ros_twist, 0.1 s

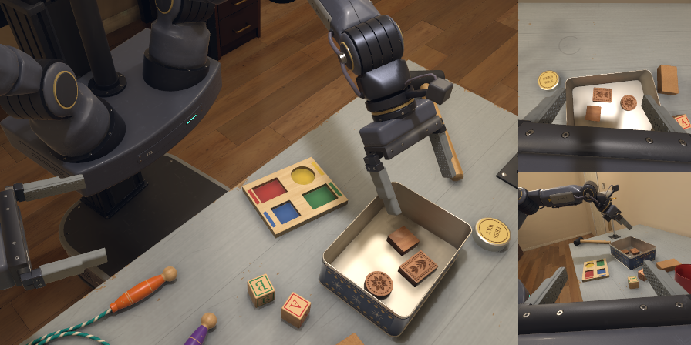R 415 -371 242, 47 87 -14, 87 -49 -8, 110. L 728 -14 184, 62 -19 -76, -30 -95 0, 110. Camera 814 -539 762, -39 53 -76, 81 59 0

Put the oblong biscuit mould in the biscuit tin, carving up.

finished: true
